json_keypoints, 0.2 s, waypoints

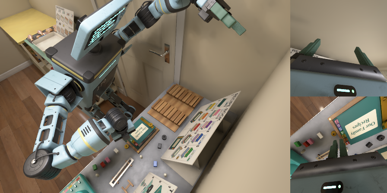R 408 -268 89, 0 -1 -100, 56 83 -1, 8. L 734 3 587, 77 -54 -34, -32 -78 54, 110. Base. Camera 711 -472 811, -36 53 -77, 89 44 -12
{"right": {"points": [407.9, -267.2, 209.3, 399.8, -279.4, 89.3, 415.5, -256.3, 89.2]}, "left": {"points": [642.0, 68.6, 627.2, 713.7, -47.4, 621.6, 754.9, 54.2, 551.9]}, "base": [0.0, 0.0, 0.000]}

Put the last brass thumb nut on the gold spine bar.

{"right": {"points": [403.6, -268.0, 203.2, 388.1, -281.9, 83.6, 417.9, -261.9, 82.9]}, "left": {"points": [641.8, 68.4, 627.3, 713.5, -47.6, 621.7, 754.7, 54.0, 552.0]}, "base": [0.0, 0.1, 0.000]}
